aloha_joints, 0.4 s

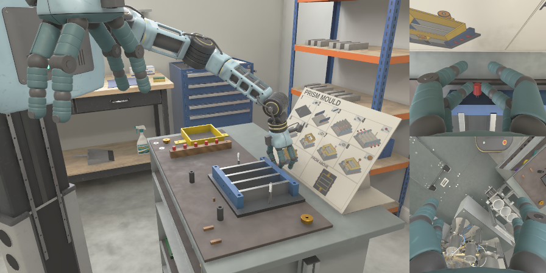R joints -43 132 60 104 -59 90 138, 429 -195 456, 0 0 -100, 0 100 0, 112, tips 19 -66 131, 19 66 131, -19 66 131, -19 -66 131. L joints 58 57 -91 57 -99 52 -38, 492 514 48, 11 12 -99, 71 -70 0, 28, tips 18 22 131, 19 -22 131, -19 -13 129, -19 12 129. Torso joints 890. Base. Camera 709 -457 539, -44 82 -37, 89 46 -3
[1.021, 0.991, -1.586, 0.998, -1.735, 0.908, -0.671, 0.25, 0.018, 0.022, 0.131, 0.019, -0.022, 0.131, -0.019, -0.013, 0.129, -0.019, 0.012, 0.129, -0.752, 2.311, 1.041, 1.818, -1.028, 1.563, 2.414, 1.00, 0.019, -0.066, 0.131, 0.019, 0.066, 0.131, -0.019, 0.066, 0.131, -0.019, -0.066, 0.131, 0.890, 0.000, 0.000, 0.000]

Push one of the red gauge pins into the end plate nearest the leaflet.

[1.017, 0.944, -1.556, 0.895, -1.626, 0.986, -0.792, 0.26, 0.018, 0.022, 0.131, 0.019, -0.022, 0.131, -0.019, 0.000, 0.124, -0.019, -0.001, 0.123, -0.752, 2.310, 1.041, 1.819, -1.028, 1.563, 2.414, 1.00, 0.019, -0.066, 0.131, 0.019, 0.066, 0.131, -0.019, 0.066, 0.131, -0.019, -0.066, 0.131, 0.890, 0.000, 0.000, 0.000]
